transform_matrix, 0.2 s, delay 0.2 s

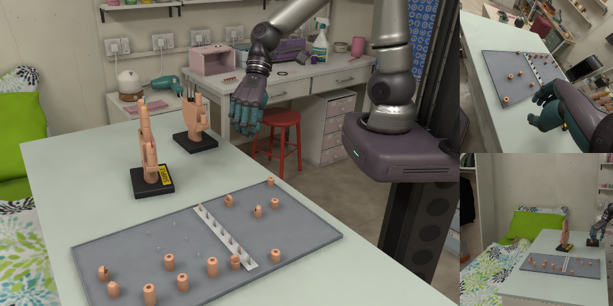R 415 58 143, -1 1 -100, 42 91 1, 26, tips 15 26 124, 21 67 125, 4 67 125, -12 67 122, -27 69 110. Base. Camera 503 921 528, -3 -89 -46, -100 3 0
matrix: -0.909 0.417 -0.005 0.415 0.417 0.909 0.010 0.058 0.009 0.007 -1.000 0.143; gripper: 0.026; thumb: 0.015 0.026 0.124; index: 0.021 0.067 0.125; middle: 0.004 0.067 0.125; ring: -0.012 0.067 0.122; little: -0.027 0.069 0.110
base: 0.000 0.000 0.000

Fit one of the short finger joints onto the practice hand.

matrix: -0.945 0.328 -0.008 0.376 0.328 0.945 0.006 0.106 0.009 0.003 -1.000 0.067; gripper: 0.025
